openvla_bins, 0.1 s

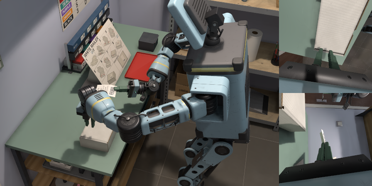R -129 -20 1919, -96 4 -26, 20 -57 -80, 0. L -245 155 1740, -3 73 68, 96 21 -17, 20. Base. Camera 1447, 1 -73 -68

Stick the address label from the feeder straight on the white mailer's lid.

123 140 115 121 140 124 1 128 128 128 128 128 128 46 128 128 128
